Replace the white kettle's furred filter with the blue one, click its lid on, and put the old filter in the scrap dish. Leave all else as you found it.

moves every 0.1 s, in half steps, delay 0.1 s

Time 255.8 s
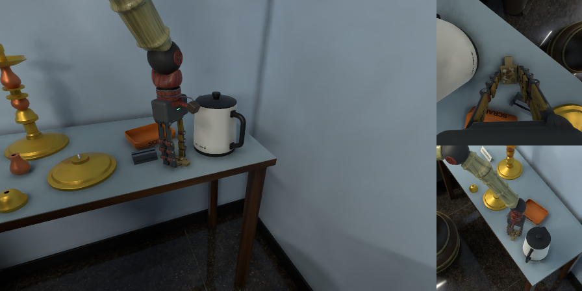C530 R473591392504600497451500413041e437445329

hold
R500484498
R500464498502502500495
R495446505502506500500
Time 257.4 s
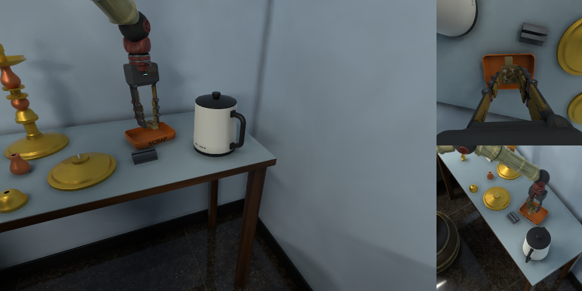C530 R445577426504600496424500435039e418453340

R495496503
hold
hold
hold
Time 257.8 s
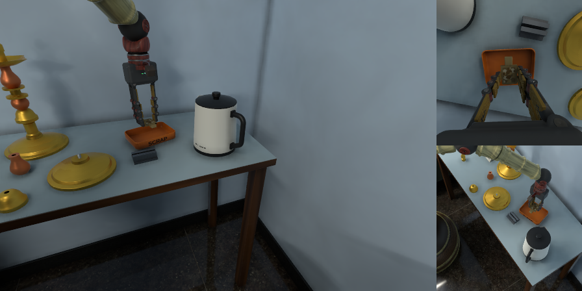C530 R444577428503600496424500435039e417455341

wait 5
R503518496
R503540494502500498500
R503554492
R503542496
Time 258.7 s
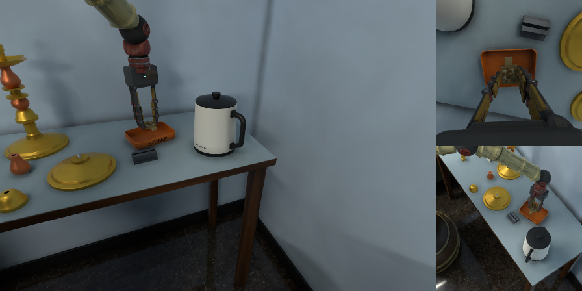C530 R444581427503600496424500435039e418458342

R503530496
R501522496500500500511
R501512494
hold
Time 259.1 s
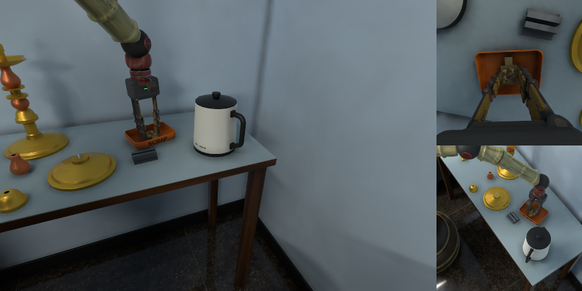C530 R444589427504600496424500435039e418463343

hold
hold
hold
R500496498
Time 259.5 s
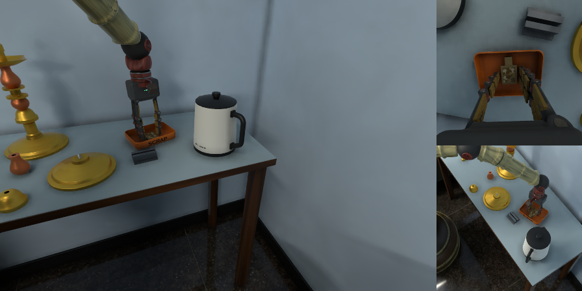C530 R444590427504600496424500435050e418464343

hold
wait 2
R501470496
R501444496504500499500
R499422494513500496500
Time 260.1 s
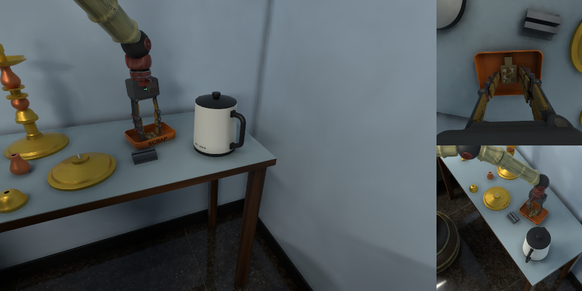C530 R444585428504600498424501435050e418459342

R496424485521500495530
R496426483529500492500
R497430481536500489500
R495434479538500489500
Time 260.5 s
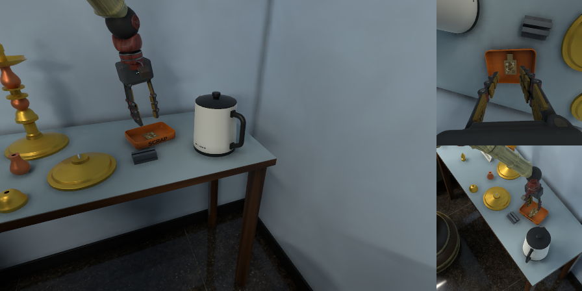C530 R444571425510598517424518437055e415436334

R495434481538500489500
R496442483534500491500
R498452486527500492500
R500464488519500493500
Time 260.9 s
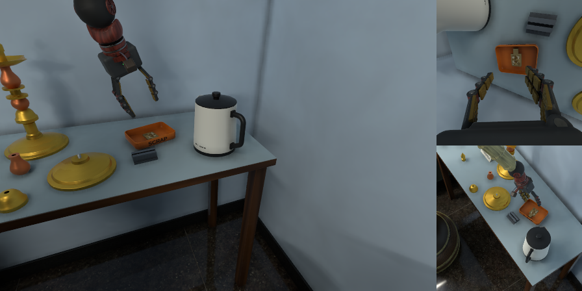C530 R443560422516590539426538444080e413420324

R499474494513500496500
R497488493506500499500
R499494496
hold
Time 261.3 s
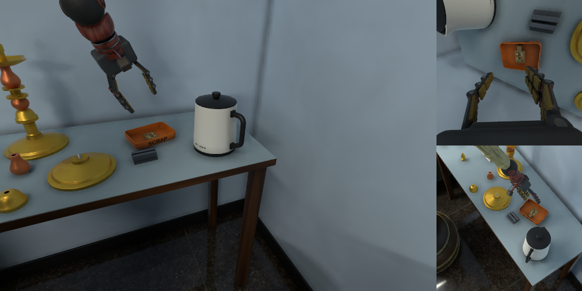C530 R442557421518588545427542446080e412418322

hold
hold
hold
hold
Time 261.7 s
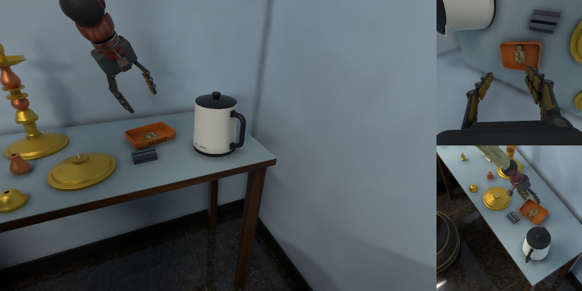C530 R442557421518588545427542446080e412417322

R500496498
hold
hold
hold
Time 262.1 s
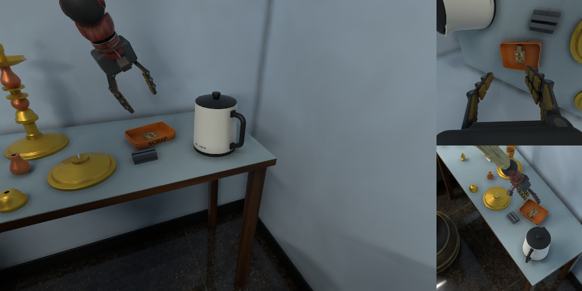C530 R442557421518588545427542446080e412417322

done
